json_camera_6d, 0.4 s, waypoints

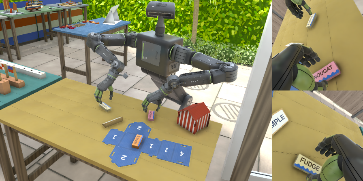R -188 57 1428, -4 89 46, -76 27 -59, 59, tips 15 10 124, 21 84 125, 4 84 125, -12 85 122, -27 87 109. L 95 110 1381, -4 89 46, 99 9 -9, 50, tips 16 -16 124, 21 -81 126, 4 -82 125, -13 -81 122, -28 -83 110. Base. Camera 1578, 5 -89 -46
{"right": {"position": [-0.188, 0.057, 1.428], "rotation": [0.643, 0.372, -0.669, -0.765, 0.267, -0.587], "gripper": 0.059, "thumb": [0.015, 0.010, 0.124], "index": [0.021, 0.084, 0.125], "middle": [0.004, 0.084, 0.125], "ring": [-0.012, 0.085, 0.122], "little": [-0.027, 0.087, 0.109]}, "left": {"position": [0.095, 0.110, 1.381], "rotation": [0.120, -0.454, 0.883, 0.992, 0.094, -0.086], "gripper": 0.050, "thumb": [0.016, -0.016, 0.124], "index": [0.021, -0.081, 0.126], "middle": [0.004, -0.082, 0.125], "ring": [-0.013, -0.081, 0.122], "little": [-0.028, -0.083, 0.110]}, "base": [0.000, 0.000, 0.000]}

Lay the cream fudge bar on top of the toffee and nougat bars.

{"right": {"position": [-0.189, 0.057, 1.428], "rotation": [0.643, 0.372, -0.669, -0.765, 0.267, -0.587], "gripper": 0.060, "thumb": [0.015, 0.009, 0.124], "index": [0.021, 0.084, 0.125], "middle": [0.004, 0.085, 0.125], "ring": [-0.012, 0.085, 0.122], "little": [-0.027, 0.087, 0.109]}, "left": {"position": [0.093, 0.141, 1.396], "rotation": [0.120, -0.453, 0.883, 0.992, 0.095, -0.086], "gripper": 0.052, "thumb": [0.015, -0.014, 0.124], "index": [0.021, -0.080, 0.125], "middle": [0.004, -0.080, 0.125], "ring": [-0.013, -0.081, 0.122], "little": [-0.028, -0.083, 0.109]}, "base": [0.000, 0.000, 0.000]}
